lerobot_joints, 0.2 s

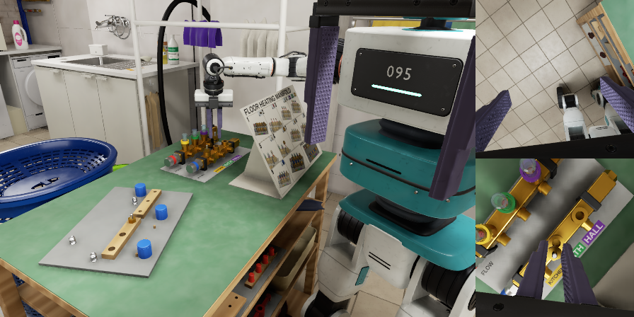R joints 111 123 -107 105 -110 97 -75, 166 -654 913, -9 -14 -99, -84 54 0, 20. L joints 116 32 -82 79 -71 115 -127, 473 183 1207, 0 0 -100, 0 -100 0, 128. Torso joints 388. Base. Camera 737 354 1328, -51 -76 -41, -83 55 1
{"right_j1.pos": 111.5, "right_j2.pos": 123.2, "right_j3.pos": -107.0, "right_j4.pos": 104.8, "right_j5.pos": -110.2, "right_j6.pos": 96.7, "right_j7.pos": -75.3, "right_grip.pos": 16, "left_j1.pos": 115.6, "left_j2.pos": 31.5, "left_j3.pos": -81.5, "left_j4.pos": 78.7, "left_j5.pos": -71.3, "left_j6.pos": 114.9, "left_j7.pos": -127.0, "left_grip.pos": 100, "t1.pos": 387.8, "forward.pos": 0.0, "left.pos": 0.0, "turn_left.pos": 0.0}

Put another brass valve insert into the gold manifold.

{"right_j1.pos": 110.9, "right_j2.pos": 123.9, "right_j3.pos": -108.5, "right_j4.pos": 104.0, "right_j5.pos": -110.9, "right_j6.pos": 94.4, "right_j7.pos": -75.2, "right_grip.pos": 11, "left_j1.pos": 115.6, "left_j2.pos": 31.6, "left_j3.pos": -81.5, "left_j4.pos": 78.8, "left_j5.pos": -71.3, "left_j6.pos": 114.9, "left_j7.pos": -127.0, "left_grip.pos": 100, "t1.pos": 387.9, "forward.pos": 0.0, "left.pos": 0.1, "turn_left.pos": 0.0}
